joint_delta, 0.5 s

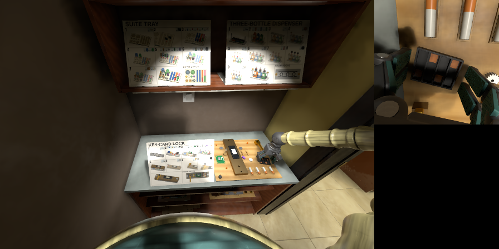R joints 113 63 23 92 -77 -45 30, 648 -617 33, 0 0 -100, 22 97 0, 89. Torso joints 838. Base. Camera 136 -6 846, 76 -3 -65, -5 -100 0

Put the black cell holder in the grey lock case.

R494497500497501506500500 B500500500
